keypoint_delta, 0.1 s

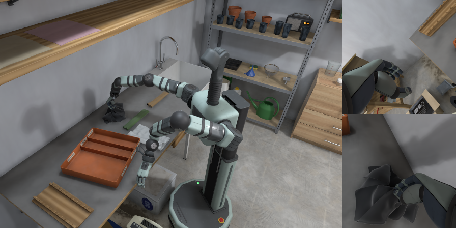R -402 1115 1453, 29 95 -10, -91 31 27, 0, tips 14 43 100, 18 48 105, 4 43 104, -10 41 103. L -120 1060 761, -2 99 -12, 34 12 93, 40, tips 12 -13 105, 18 -65 105, 3 -65 106, -11 -66 102. Base. Camera 2039, 2 62 78, 100 -3 0

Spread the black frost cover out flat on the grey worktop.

R502486499501501500501501500t503523485i498479490m500494496r500500500 L500500500502500505499499496t500500500i500500500m500500500r500500500
